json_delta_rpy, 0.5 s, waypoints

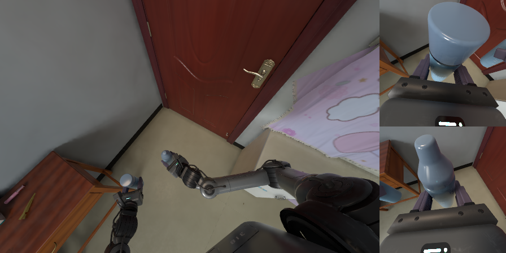R 420 -20 186, 78 25 -57, 31 -95 0, 53. L 402 183 186, 78 -24 -57, -30 -95 0, 56. Base. Camera 213 -32 941, 37 -22 -90, -52 -86 0

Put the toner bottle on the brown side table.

{"right": {"position": {"x": -0.6, "y": -0.5, "z": 0.1}, "rotation": {"roll": 0.0, "pitch": -0.1, "yaw": 0.1}, "grip": 0.50}, "left": {"position": {"x": -0.4, "y": -0.5, "z": 0.3}, "grip": 0.54}, "base": {"forward": 12.4, "left": 136.5, "turn_left": 10.6}}
